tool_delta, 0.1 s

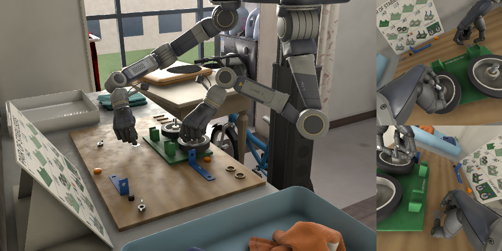R -207 533 1185, 23 97 2, 11 -1 -99, 20, tips 17 22 106, 17 71 108, 6 43 74, -10 40 66, -22 39 60. L -2 498 1117, -7 98 20, 80 -7 59, 12, tips 17 -27 106, 18 -64 108, 6 -44 67, -10 -42 59, -21 -41 54. Base. Camera 555, -1 37 93, 100 3 0

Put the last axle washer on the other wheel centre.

R497500512t500499500i500500500m500500500r500500499l501500500 L500500500500500500497t500499499i501503499m500500500r500500499l501500500 B500500500
